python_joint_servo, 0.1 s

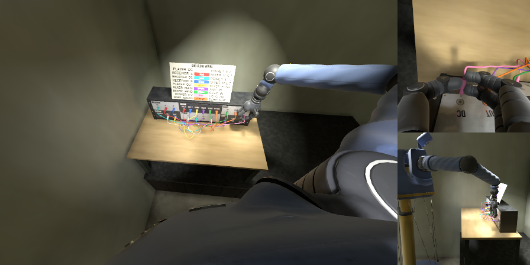R joints 86 76 -105 105 -64 -4 48, 645 -550 138, 10 9 -99, 33 94 12, 2, tips 0 -14 158, 15 10 159, -15 10 160. Torso joints 903. Head -19 53. Camera 124 -16 852, 57 -20 -80, -32 -95 1
arm.servo_j([1.494, 1.318, -1.830, 1.835, -1.117, -0.068, 0.831])
arm.gripper.move(0.002)
arm.move_thumb(0.000, -0.014, 0.158)
arm.move_index(0.015, 0.010, 0.159)
arm.move_middle(-0.015, 0.010, 0.160)
torso.move(0.903)
head.move(-0.330, 0.925)

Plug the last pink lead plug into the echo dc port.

arm.servo_j([1.497, 1.306, -1.828, 1.815, -1.133, -0.048, 0.829])
arm.gripper.move(0.000)
arm.move_thumb(0.000, 0.005, 0.145)
arm.move_index(0.015, -0.004, 0.150)
arm.move_middle(-0.015, -0.007, 0.149)
head.move(-0.328, 0.923)
